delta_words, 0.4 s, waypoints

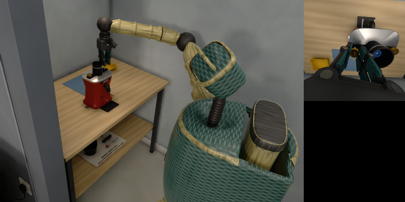R -212 731 1426, 1 100 0, -73 0 -68, 22. Base. Camera 991, 6 57 82, 99 -10 0

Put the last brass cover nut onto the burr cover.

R down 6 tipaway 0 close 8 B500500499
